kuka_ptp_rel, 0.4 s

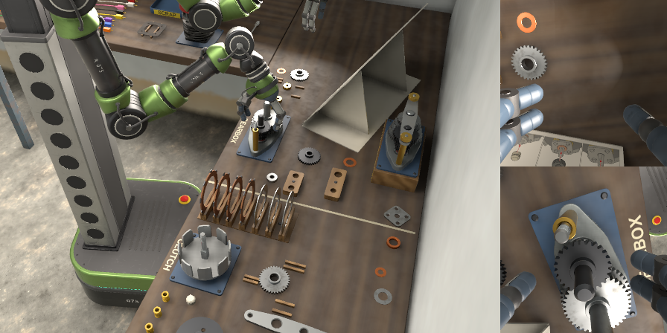R joints -23 2 119 -28 -94 -141, 474 -106 914, -3 0 -100, -90 43 3, 79, tips 0 -49 145, 12 47 146, -12 47 146. L joints 4 26 97 -35 -99 -132, 619 316 978, 0 0 -100, 42 91 0, 67, tips 0 43 145, 12 -42 147, -12 -42 147. Torso joints 624. Base. Camera 548 -1189 1863, -7 69 -72, 100 9 -1

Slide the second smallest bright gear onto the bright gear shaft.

R: PTP_REL {A1 2.24, A2 3.03, A3 4.46, A4 -0.03, A5 -6.19, A6 -4.26}
R: GRIP(78.8)
L: GRIP(67.3)
